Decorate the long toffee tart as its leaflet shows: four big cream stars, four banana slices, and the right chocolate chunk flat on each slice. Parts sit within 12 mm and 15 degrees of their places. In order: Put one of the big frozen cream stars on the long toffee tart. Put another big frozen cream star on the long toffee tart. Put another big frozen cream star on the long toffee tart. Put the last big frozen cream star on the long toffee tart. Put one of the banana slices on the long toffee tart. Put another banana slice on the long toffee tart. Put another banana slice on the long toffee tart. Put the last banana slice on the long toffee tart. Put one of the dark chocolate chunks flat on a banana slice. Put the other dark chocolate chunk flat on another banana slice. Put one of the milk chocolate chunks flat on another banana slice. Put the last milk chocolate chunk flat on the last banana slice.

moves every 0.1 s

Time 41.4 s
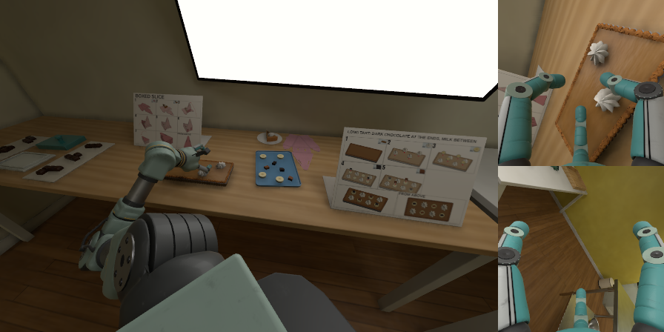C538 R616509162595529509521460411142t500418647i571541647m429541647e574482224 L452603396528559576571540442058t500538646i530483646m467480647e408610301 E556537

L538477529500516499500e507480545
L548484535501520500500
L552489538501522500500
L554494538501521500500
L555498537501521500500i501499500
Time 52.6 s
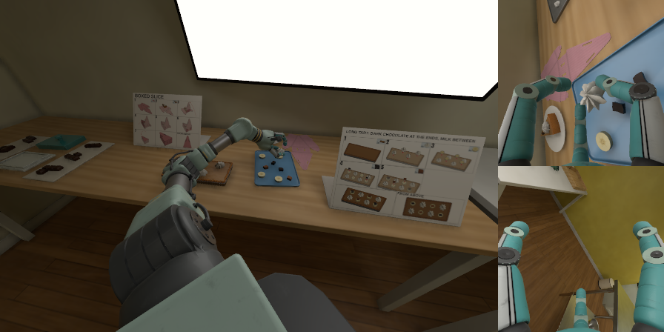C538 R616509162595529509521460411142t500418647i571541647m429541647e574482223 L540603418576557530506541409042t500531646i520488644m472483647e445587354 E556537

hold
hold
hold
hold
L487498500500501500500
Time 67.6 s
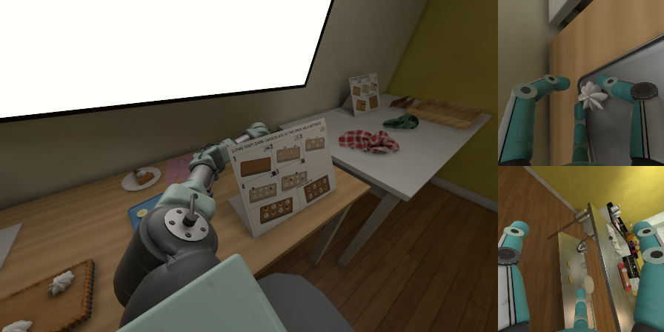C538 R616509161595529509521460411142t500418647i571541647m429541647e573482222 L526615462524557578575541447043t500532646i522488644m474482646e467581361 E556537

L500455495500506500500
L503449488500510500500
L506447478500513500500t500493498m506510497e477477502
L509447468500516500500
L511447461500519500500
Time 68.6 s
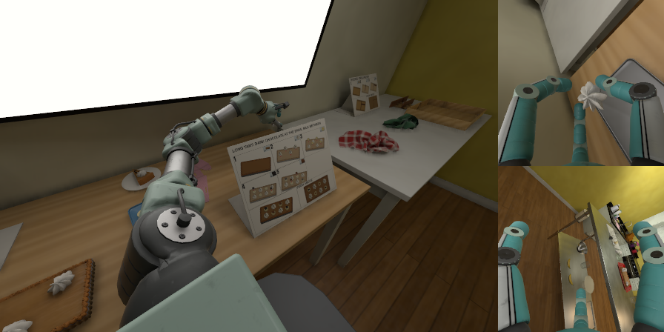C538 R616509161595529509521460411142t500418647i571541647m429541647e574482223 L535574437556557560544541420041t500531646i520489644m473482646e450565361 E556537

L514451457500515500500
L510464469
Lm506510498
L502492493
L500497498499501499500
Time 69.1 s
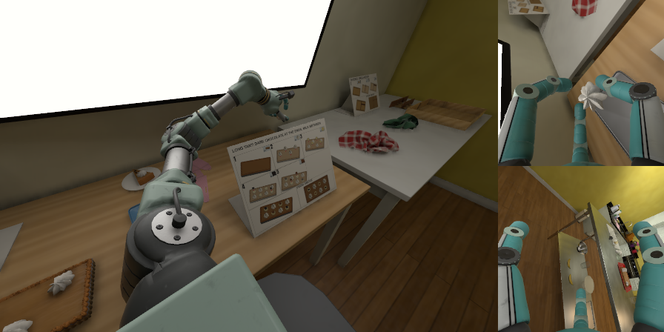C538 R616509162595529509521460411142t500418647i571541647m429541647e574482223 L538564427562557554535541416041t500531646i520489644m472483647e449561361 E556537

hold
hold
L500498498
R500498498 L500496498
R500492498e501494502 L500491498e501492500
R500484498e501486502 L500483498e501484500
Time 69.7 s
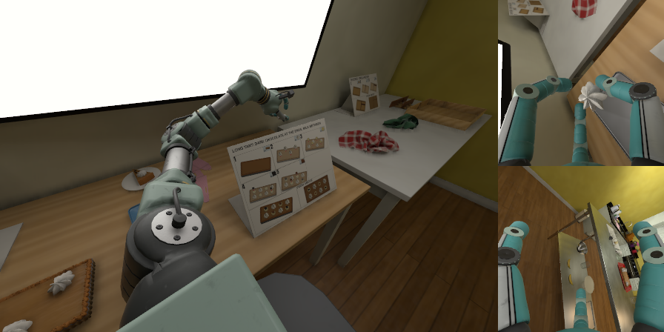C538 R616509161595529509521460411142t500418647i571541647m429541647e574482223 L538563427563557553535540416041t500531646i520489644m472483647e449561361 E556537

R499475498e501478502 L499474499e501476500
R499469498e501475503 L499467498e503473501
R499468498e501474503 L499466498e504472501
R500469498e501474503 L500467498e504472501
R500470498e501475503 L500469499e503473501
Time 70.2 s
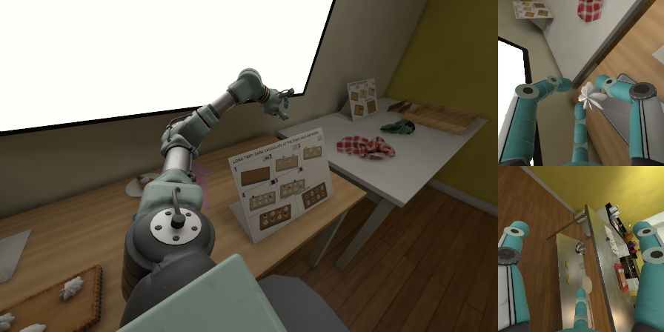C538 R616508161595529509521461411142t500418647i571541647m429541647e573482223 L538562427563557553535540416041t500531646i520489644m472483647e449561361 E556537

R500472498e501476503 L500471499e502474501
R499473498e501476503 L500472499501500500500e502475501
R499474498e502476502 L500473498e502475500
R499474498e502475502 L499473498e501475500
R500478498e503475502 L499476498e500474500
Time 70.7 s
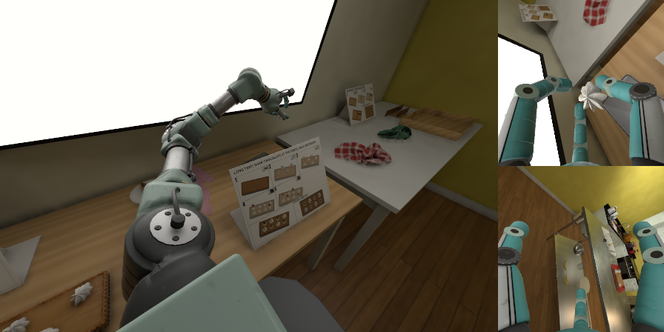C538 R616507161595529509521460411142t500418647i571541647m429541647e573482223 L538562427562557554535541416041t500531646i520489644m472483647e449561361 E556537

R500485498e502480502 L499483498e499479500
Re502489502
Lm506510497
hold
hold
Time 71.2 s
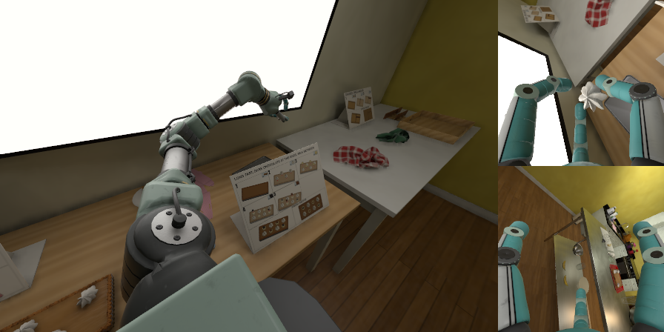C538 R616509161595529509521460411142t500418647i571541647m429541647e574482222 L538564427562557554535541416042t500531646i520489644m472483647e448561361 E556537

hold
L500497498 B500499501
B498494507
B494485520
B489474535
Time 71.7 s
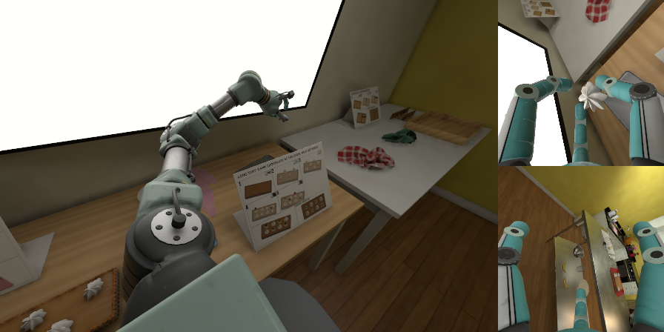C538 R616509161595529509521460411142t500418647i571541647m429541647e573481220 L538565426562557553535541416042t500531646i520489644m472483647e450561361 E556537

B485463548
B483454558
B481447567
B480444572
B479442574
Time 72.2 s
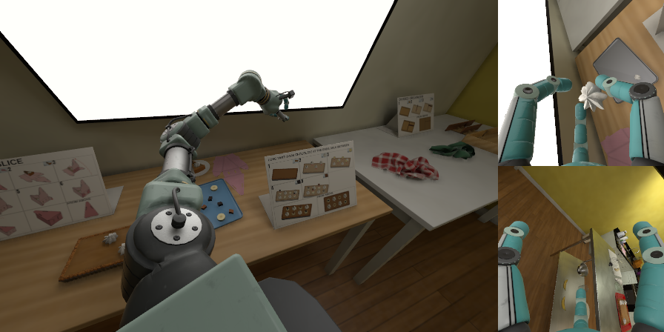C538 R616509161595529509521461410142t500418647i571541647m429541647e574481223 L539563427563556554535541416042t500531646i520489644m472483647e452561366 E556537

B480443573
B481446570
B483452563
B485460552
B488469540
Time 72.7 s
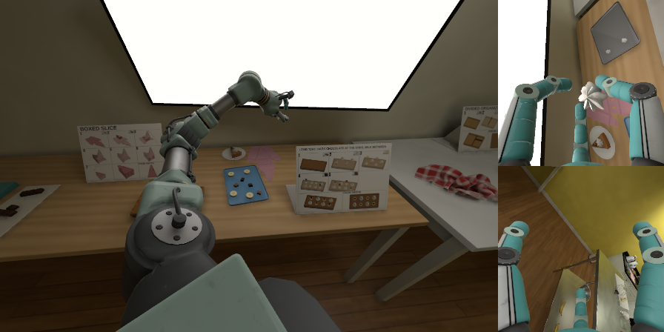C537 R616510162595529509521461410142t500418647i571541647m429541647e574482225 L539563428563556554535541416042t500531646i520489644m472483647e451561365 E556537

B492480526
B496491513
B499501509
R497497503 B501509518
B501515533
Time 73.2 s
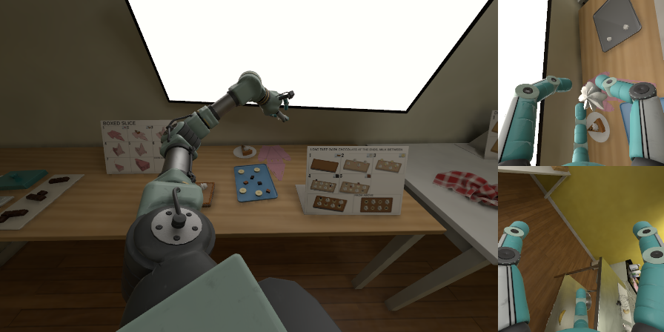C538 R616510162595529509521461411142t500418647i571541647m429541647e573482222 L538563428562557554535541416042t500531646i520489644m472483647e450561362 E556537

B501520546
B500524557
B500528566
B500530572
B500531575
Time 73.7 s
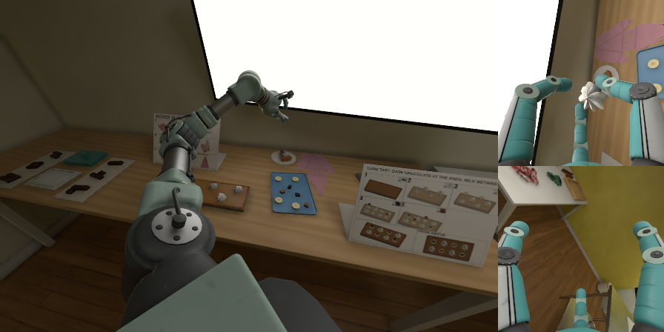C538 R615509161595529509521460411142t500418647i571541647m429541647e573481223 L538563427562557554535541416042t500531646i520489644m472483647e448561361 E556537

B500530574
B500528569
B500525561
B501522551
B501517539
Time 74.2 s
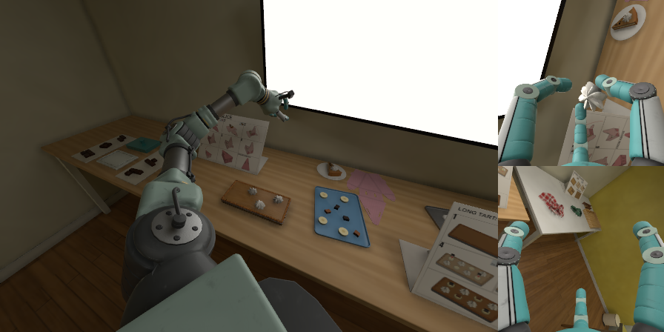C538 R616509161595529509521460411142t500418647i571541647m429541647e575481219 L538563427563557554535541416042t500531646i520489644m472483647e451561360 E556537

B500510525
B500504511
hold
hold
hold
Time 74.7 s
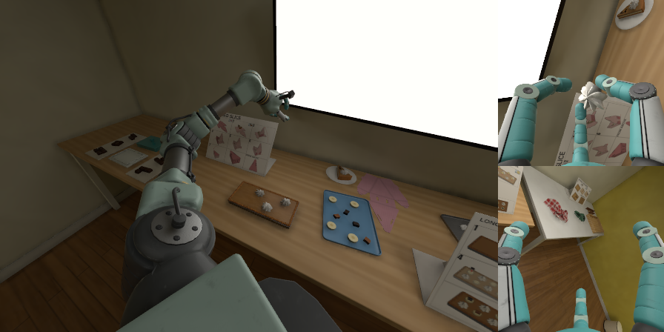C538 R616509161595529509521461410142t500418647i571541647m429541647e574482222 L539563427563557554535541416042t500531646i520489644m472483647e448561361 E556537

hold
hold
hold
hold
hold
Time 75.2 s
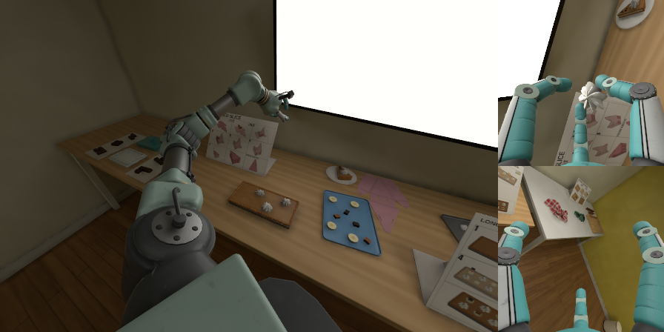C538 R616509161595529509521460411142t500418647i571541647m429541647e574482222 L538564427563557554535541416042t500531646i520489644m472483647e449561361 E556537

hold
hold
hold
hold
hold
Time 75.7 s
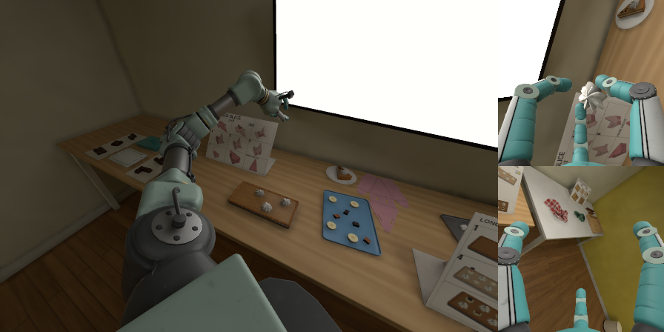C538 R616509161595529509521460411142t500418647i571541647m429541647e574482222 L538564427563557554535541416042t500531646i520489644m472483647e449561361 E556537

Le506508501
Le510512502
Le514519502
Le517522502
L500498498e521525502
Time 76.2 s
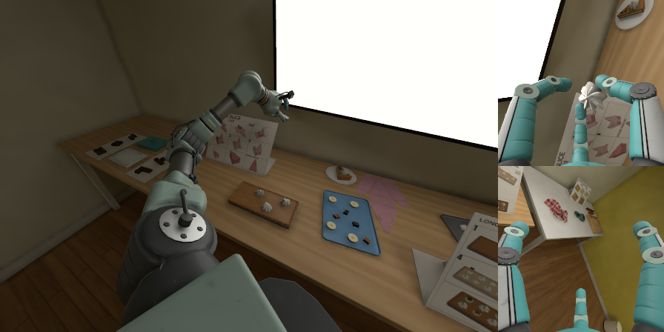C538 R616509161595529509521460411142t500418647i571541647m429541647e574482222 L538564427563557554535541416042t500531646i520489644m472483647e452566361 E556537

Le522526501
Le526526501
Le530527500
Le534528499
Le537526498
